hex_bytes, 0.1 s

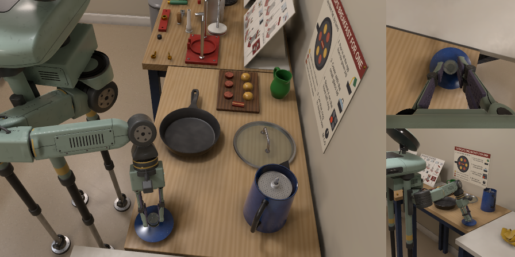R -101 815 406, 8 87 -49, -99 0 -16, 29. Base. Camera 868, 1 75 66, 100 -1 0

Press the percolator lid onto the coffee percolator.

86A77B75E8377FF7A1FF1800800800
